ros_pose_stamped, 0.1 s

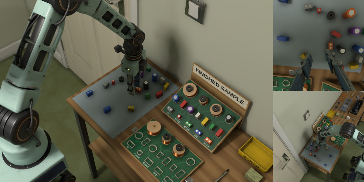R 521 52 85, 0 -1 -100, 93 36 0, 40. Base. Camera -57 -614 1131, 42 48 -77, 74 -67 -1
pose: {position: {x: 0.5212, y: 0.0518, z: 0.0850}, orientation: {x: 0.566, y: 0.824, z: -0.001, w: 0.002}}
gripper: {position: 0.0398}
base: {forward: 0.0000, left: 0.0000, turn_left: 0.000}

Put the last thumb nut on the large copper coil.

pose: {position: {x: 0.5305, y: 0.0922, z: 0.0853}, orientation: {x: 0.393, y: 0.919, z: 0.002, w: 0.003}}
base: {forward: 0.0000, left: 0.0001, turn_left: 0.000}
